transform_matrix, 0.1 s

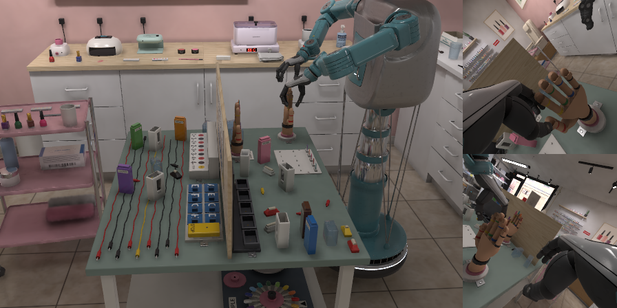R 385 -196 207, 28 36 -89, 84 36 41, 58, tips 15 10 124, 21 83 125, 4 83 125. L 401 52 191, 7 2 -100, -97 25 -7, 28, tips 15 -25 124, 21 -69 125, 4 -68 125. Base. Camera 765 1960 921, -5 -89 -45, -100 5 0
right matrix: -0.466 0.839 0.279 0.385 0.861 0.359 0.360 -0.196 0.202 0.408 -0.890 0.207; gripper: 0.058; thumb: 0.015 0.010 0.124; index: 0.021 0.083 0.125; middle: 0.004 0.083 0.125
left matrix: -0.251 -0.965 0.074 0.401 -0.967 0.254 0.024 0.052 -0.042 -0.066 -0.997 0.191; gripper: 0.028; thumb: 0.015 -0.025 0.124; index: 0.021 -0.069 0.125; middle: 0.004 -0.068 0.125
base: 0.000 0.000 0.000

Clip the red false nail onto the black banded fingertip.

right matrix: -0.466 0.840 0.279 0.385 0.861 0.359 0.360 -0.196 0.202 0.408 -0.890 0.207
left matrix: -0.251 -0.965 0.075 0.402 -0.967 0.253 0.025 0.052 -0.043 -0.066 -0.997 0.197
